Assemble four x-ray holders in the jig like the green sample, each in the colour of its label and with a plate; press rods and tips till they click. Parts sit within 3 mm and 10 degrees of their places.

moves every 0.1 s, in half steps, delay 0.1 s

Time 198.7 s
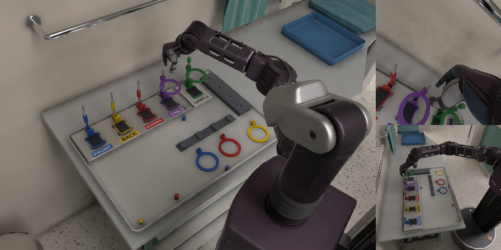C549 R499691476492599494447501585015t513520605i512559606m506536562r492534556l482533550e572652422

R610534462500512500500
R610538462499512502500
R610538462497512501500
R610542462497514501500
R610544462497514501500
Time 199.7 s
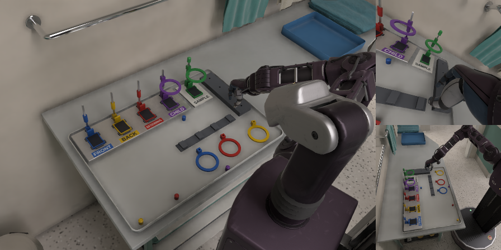C549 R556712458489599497468499595015t513520605i512559606m506536562r492534556l482533550e615630406

R585544469500510500500
R558534480498508499500
R532524488
R511514494
hold
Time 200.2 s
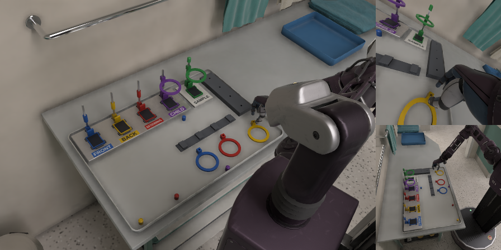C549 R575722452488599497476500597015t513520605i512559606m506536562r492534556l482533550e620629401

hold
hold
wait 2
R497498501
hold
R497500501
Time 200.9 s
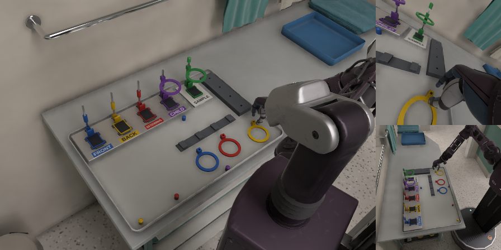C549 R575722452488599497476500597015t513520605i512559606m506536562r492534556l482533550e620629401

hold
hold
R496510498500496500500
R497522497503492499500
R496524498
R496518498500496500500
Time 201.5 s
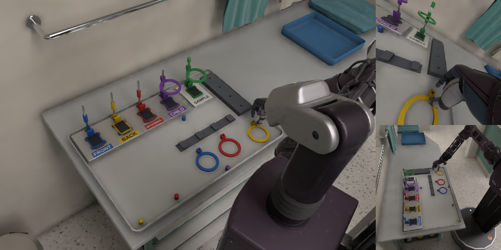C549 R575725452488599497473500596015t513520605i512559606m506536562r492534556l482533550e620631402

hold
R498502499500500500500
hold
hold
Rt500505500i501494500
hold
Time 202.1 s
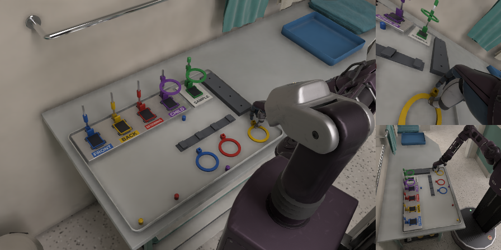C549 R575727452488599497472500596015t513520605i512559606m506536562r492534556l482533550e619633403

Rt500505500i501494500
Rt499505500i500494500
Rt500505500i500494500
Rt500505500i500494500
R499500497t500502499i500496499
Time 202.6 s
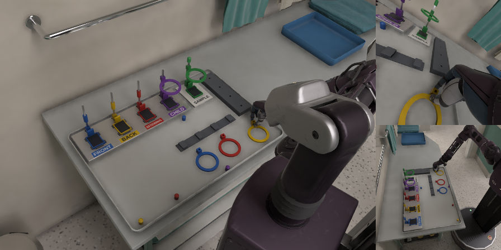C549 R575727452488599497472499596004t512526605i513551606m506536562r492534556l482533550e619633403

Rt500505498i501494497m500500499r500500498l500501499
Rm500500498l500500498
Ri501495498m500500497r500500497
Rl500500498
hold
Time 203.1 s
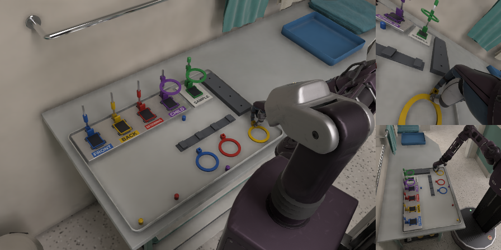C549 R575728452488599497472500596004t512527604i513550605m506537560r492534553l482533548e619633403

Rm500500498r500501498
R498496499
R498490499
R494480499
R477466498500498500500
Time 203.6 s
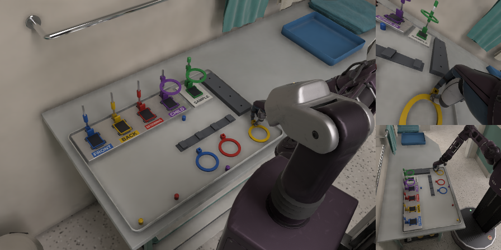C549 R575727452488599497471499596004t512527604i513550605m506537558r492534551l482533547e619632403

R455456497500496500500
R427454497500494500500
R405458496500492500500
R392460496498490499500
R387462497500490500500
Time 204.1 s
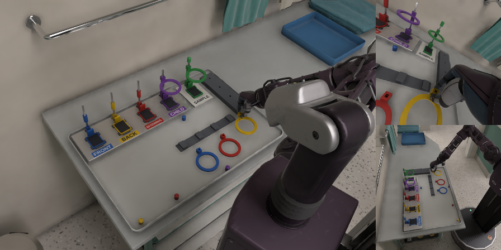C549 R558715451489599497467499594003t512527604i513550605m506537558r492534551l482533547e617629404

R388462495500490500500
R388462495500490500500
R388462495500490500500
R387462497501490503500
R387462497501490503500
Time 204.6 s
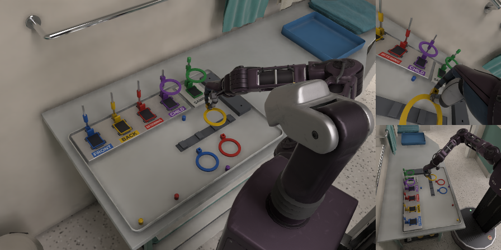C549 R532707451489599495459500591003t512527604i513550605m506537558r492534551l482533547e607640412

R389464497500490500500
R388466495500490500500
R388466495502490501500e405532525
R386466494502490501500t502505499l500501499e400522520
R388468495502490501500
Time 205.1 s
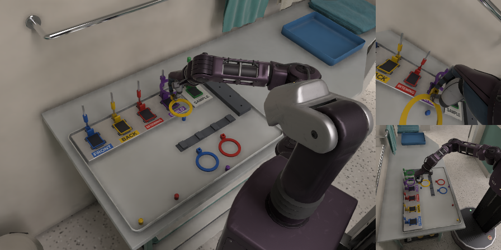C549 R499697450489599494450500587003t512527604i513550605m506537557r492534551l482533547e586652420

R388470495500490500500
R388470495502490501500
R386474494502490501500
R388480495500492500500
R399486495501492498500
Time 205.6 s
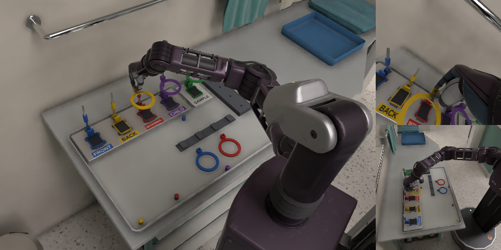C549 R469689449490599492442501582004t513527605i513550605m506537557r492535551l482534546e557655421

R412492495501492498500
R441500495501494498500
R469506497501496498500
R489504499
hold
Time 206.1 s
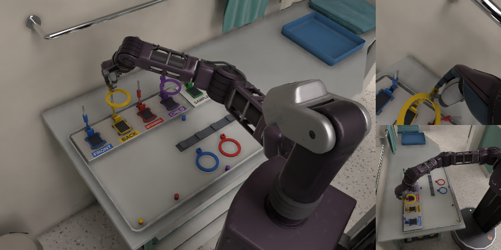C549 R453689448493599491437503578004t513527605i513550605m506537557r492535551l482534546e536653416

hold
Rt499505499
hold
hold
hold
